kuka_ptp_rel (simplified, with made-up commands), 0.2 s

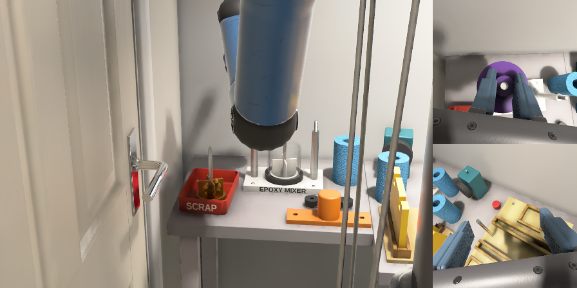R joints 19 6 103 42 -79 125, 581 -234 196, 60 49 -63, 63 -78 -1, 94. L joints 13 18 95 14 -79 157, 651 290 199, 58 -12 -81, -21 -98 0, 26. Torso joints 816. Base. Camera -775 181 666, 91 13 -38, 13 -99 -1

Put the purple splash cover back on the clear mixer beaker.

R: PTP_REL {A1 -0.06, A2 0.04, A3 -0.06, A4 -0.04, A5 0.03, A6 0.03}
L: PTP_REL {A1 -3.24, A2 -3.34, A3 3.79, A4 0.00, A5 -0.49, A6 -0.33}
L: GRIP(20.1)
